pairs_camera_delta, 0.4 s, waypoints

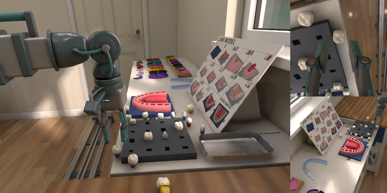R -78 101 500, 6 93 36, -98 0 18, 33. Base. Camera 338, -6 -93 -36

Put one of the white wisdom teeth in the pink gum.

position x=+0 y=+30 z=+6 rotation rx=-0.2 ry=+2.2 rz=+0.9
